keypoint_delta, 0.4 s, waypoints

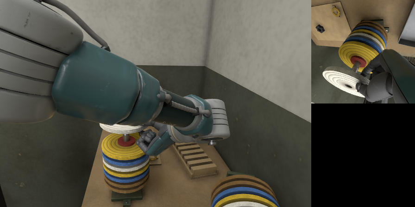R -33 257 490, -75 -6 66, -5 100 4, 0, tips 15 37 124, 16 58 125, 6 45 62, -10 42 56, -22 42 51. Base. Camera 527, 1 36 93, 100 -4 0

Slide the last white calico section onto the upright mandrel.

R496514501501500501501500501t503523490i504477490m500500501r500500500l501499501 B500500500
